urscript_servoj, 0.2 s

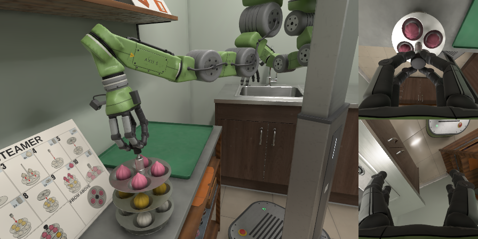R joints 24 -33 94 57 107 163 -7, 410 -342 211, 0 0 -100, 0 100 0, 126, tips 18 -74 147, 18 74 147, -18 74 147, -18 -74 147. L joints 81 38 42 31 95 164 140, 125 739 244, -18 -11 -98, 50 -86 0, 8, tips 20 11 146, 18 -14 146, -18 -9 145, -18 8 145. Torso joints 758. Base. Camera -342 1002 490, 70 -63 -33, -68 -73 -5
servoj([0.4167, -0.5735, 1.6387, 0.9900, 1.8643, 2.8427, -0.1235]) # right
rq_move(0) # right
set_thumb([0.018, -0.074, 0.147]) # right
set_index([0.018, 0.074, 0.147]) # right
set_middle([-0.018, 0.074, 0.147]) # right
set_ring([-0.018, -0.074, 0.147]) # right
servoj([1.4155, 0.6603, 0.7321, 0.5421, 1.6612, 2.8616, 2.4505]) # left
rq_move(238) # left
set_thumb([0.020, 0.011, 0.146]) # left
set_index([0.018, -0.014, 0.146]) # left
set_middle([-0.018, -0.009, 0.145]) # left
set_ring([-0.018, 0.008, 0.145]) # left
set_torso([0.758])
set_base([0.000, 0.000, 0.0000])

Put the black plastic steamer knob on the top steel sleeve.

servoj([0.4169, -0.5721, 1.6331, 0.9937, 1.8664, 2.8404, -0.1216]) # right
servoj([1.4144, 0.6507, 0.7381, 0.5345, 1.7067, 2.8141, 2.4988]) # left
rq_move(255) # left
set_thumb([0.019, 0.001, 0.141]) # left
set_index([0.018, 0.001, 0.140]) # left
set_middle([-0.018, 0.002, 0.140]) # left
set_ring([-0.018, -0.004, 0.139]) # left
set_torso([0.759])
set_base([0.000, 0.000, -0.0002])
